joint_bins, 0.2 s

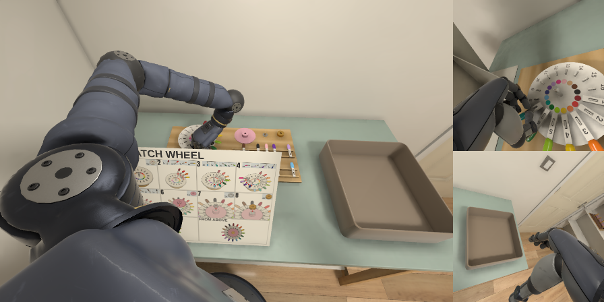R joints 103 52 -71 122 78 -98 67, 475 -183 417, 0 0 -100, 100 0 0, 96, tips 15 -12 123, 21 106 124, 4 106 125, -13 107 122, -28 104 102. L joints 81 59 -111 88 91 -98 -169, 403 439 61, 1 4 -100, 94 -33 -1, 0, tips 18 -36 106, 19 -55 108, 6 -43 70, -10 -41 63, -21 -39 56. Torso joints 721. Base. Head 43 51. Camera 106 51 646, 46 42 -78, 68 -74 0

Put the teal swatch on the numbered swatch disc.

128 128 128 128 128 128 128 255 128 128 128 128 128 128 128 128 128 128 128 128 128 128 128 127 127 128 128 127 129 127 0 128 128 128 128 128 128 128 128 128 128 128 128 128 128 128 128 128 128 128 128 128
